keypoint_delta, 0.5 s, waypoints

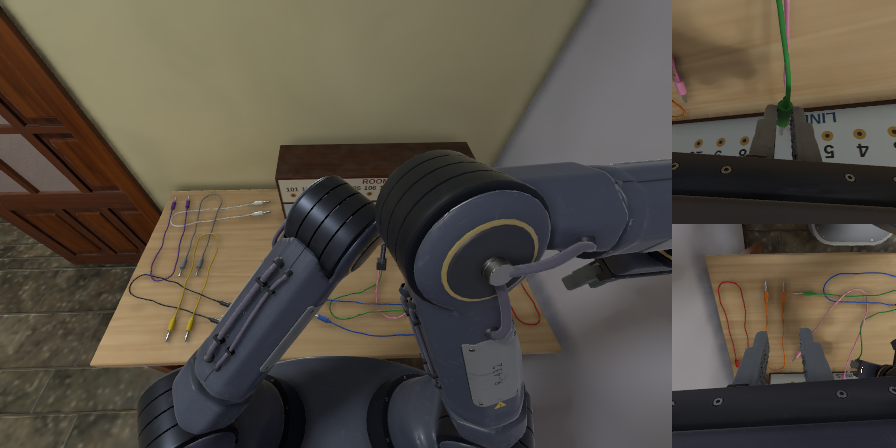R 389 390 190, -1 99 10, -99 0 -10, 29. L 146 670 473, 14 87 48, -96 0 29, 13. Base. Head 0 52. Camera 773, 0 79 61, 100 0 0

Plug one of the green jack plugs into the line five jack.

R500500499500500502500500502 L482525553472501496449501516 B500500500
